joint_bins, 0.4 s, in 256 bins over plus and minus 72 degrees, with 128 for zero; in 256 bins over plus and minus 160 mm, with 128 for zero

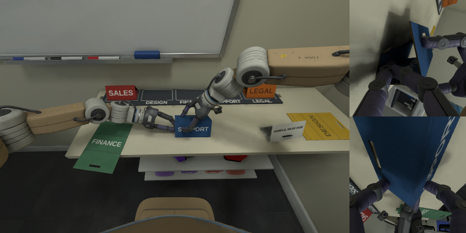R joints 103 21 -109 94 -43 12 -14, 442 -37 809, 7 51 -86, -100 -1 -8, 49, tips 0 -34 145, 0 32 146. L joints 71 31 -93 86 -17 24 -103, 433 -14 800, 2 -94 -35, 34 -33 88, 0, tips 0 -19 140, 0 -26 158. Torso joints 374. Base. Head 0 50. Camera 112 1 1238, 64 0 -77, 0 -100 0

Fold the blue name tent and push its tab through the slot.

128 128 128 129 128 127 128 106 128 125 128 128 133 128 128 128 128 128 128 128 128 1 128 126 126 128 128 128 128 128 128 128 128 128
